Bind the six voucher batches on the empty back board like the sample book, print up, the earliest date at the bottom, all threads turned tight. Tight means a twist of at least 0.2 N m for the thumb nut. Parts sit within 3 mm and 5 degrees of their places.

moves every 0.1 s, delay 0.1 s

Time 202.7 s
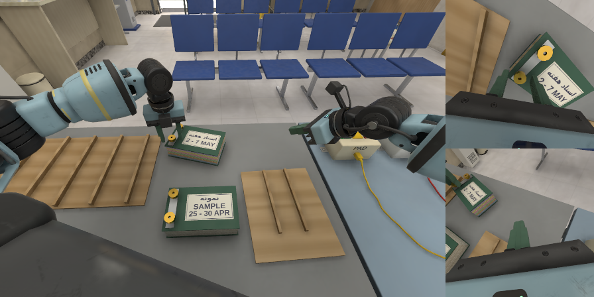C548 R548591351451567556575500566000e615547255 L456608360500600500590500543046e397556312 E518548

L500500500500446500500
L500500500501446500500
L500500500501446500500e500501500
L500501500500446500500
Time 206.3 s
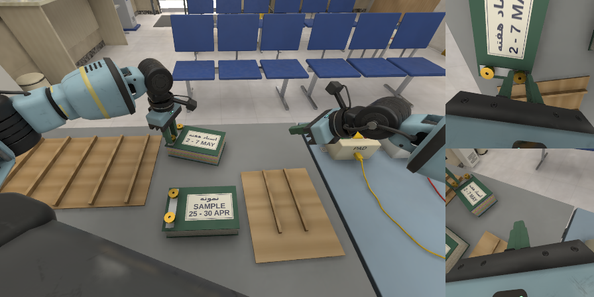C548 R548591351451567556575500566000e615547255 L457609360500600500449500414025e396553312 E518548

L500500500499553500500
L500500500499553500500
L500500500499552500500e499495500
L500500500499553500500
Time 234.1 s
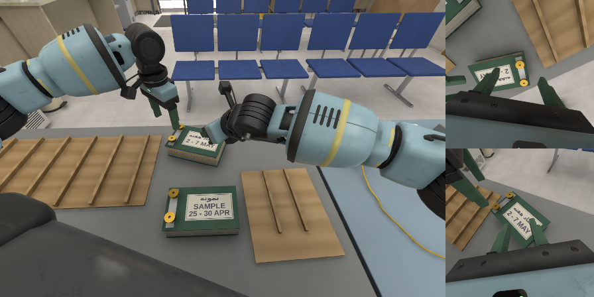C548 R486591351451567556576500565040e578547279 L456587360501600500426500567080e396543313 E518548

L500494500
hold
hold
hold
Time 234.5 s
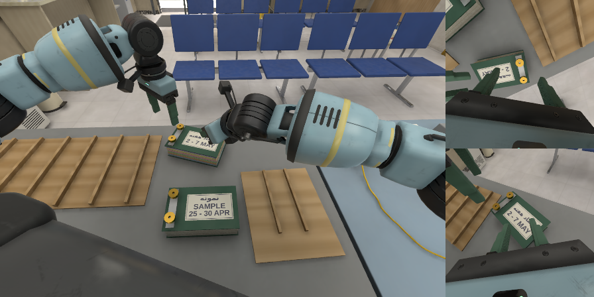C548 R486591351451567556576500565040e578547279 L456586360501600500426500567080e396543313 E518548

hold
hold
hold
hold
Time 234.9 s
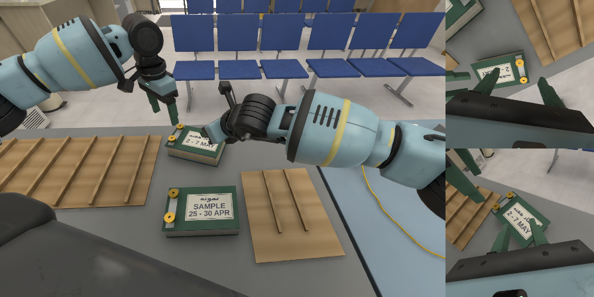C548 R486591351451567556576500565040e578547279 L456586360500600500426500567080e396543313 E518548

hold
hold
hold
hold
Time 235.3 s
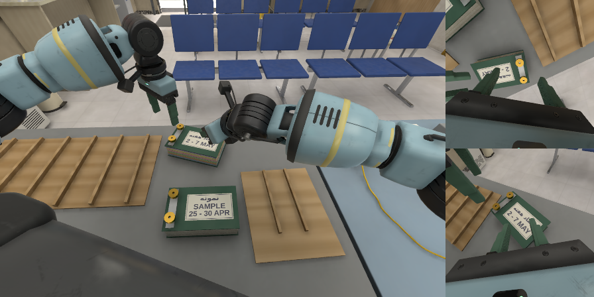C548 R486591351451567556576500565040e578547279 L456586360500600500426500567080e397543313 E518548

done
